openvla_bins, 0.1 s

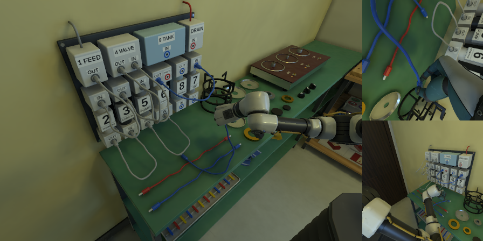R 185 -3 858, 16 4 99, -94 30 14, 4, tips 15 32 125, 16 58 126, 6 45 62, -10 43 56, -22 42 51. Base. Camera 1481, 1 -74 -67

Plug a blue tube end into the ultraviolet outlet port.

122 123 139 122 115 117 0 128 128 128 128 128 128 128 128 128 128 128 128 128 128 128 128 128 128
